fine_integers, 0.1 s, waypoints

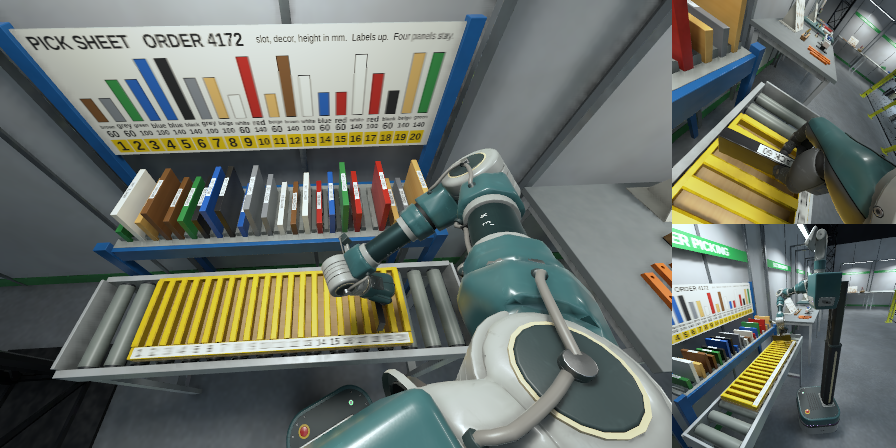R 325 -263 894, 11 -6 -99, -39 -92 1, 4, tips 15 34 124, 16 59 125, 7 45 63, -10 42 56, -22 42 51. Base. Head -26 52. Camera 121 -37 1577, 55 -27 -79, -44 -90 0
32543,-26328,89447,30384,-6121,1832,355,1475,3350,12407,1575,5933,12546,694,4477,6309,-1040,4221,5632,-2191,4166,5123,0,0,0,-4547,9091

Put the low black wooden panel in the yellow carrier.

32372,-26111,89030,30422,-6128,1683,0,2084,7182,10362,2374,2256,10371,691,4483,6306,-1062,4243,5619,-2117,4071,5171,-19,-86,7,-4519,9071
